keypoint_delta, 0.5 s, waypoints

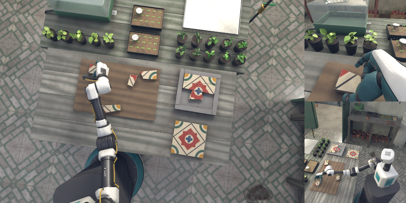R -357 1169 325, -57 80 16, 26 -1 96, 46, tips 15 5 124, 15 89 125, 6 44 74, -10 40 66, -21 39 59. Base. Camera 2042, 0 99 10, 100 0 0

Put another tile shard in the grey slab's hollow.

R489526503497500498500499506t500500500i500500500m500500500l500500499 B500500500
